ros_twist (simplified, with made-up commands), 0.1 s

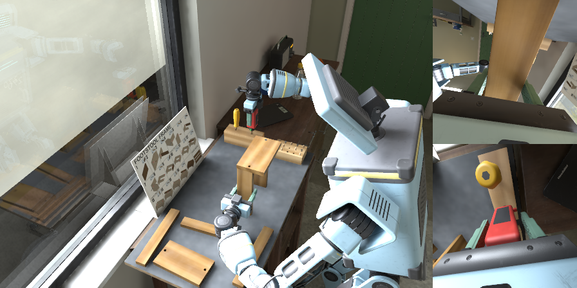R 599 -363 1010, 1 -1 -100, 1 -100 1, 68. L 454 51 970, 1 -100 1, 100 1 0, 64. Base. Camera 37 1062 2078, 37 -69 -62, -89 -45 -4

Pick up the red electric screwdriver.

right_twist: {linear: {x: 0.000, y: 0.000, z: 0.000}, angular: {x: 0.00, y: 0.00, z: 0.00}}
right_gripper: {position: 0.031}
left_twist: {linear: {x: 0.000, y: 0.000, z: 0.000}, angular: {x: 0.00, y: 0.00, z: 0.00}}
left_gripper: {position: 0.054}
cmd_vel: {linear: {x: 0.000, y: 0.000}, angular: {z: 0.00}}
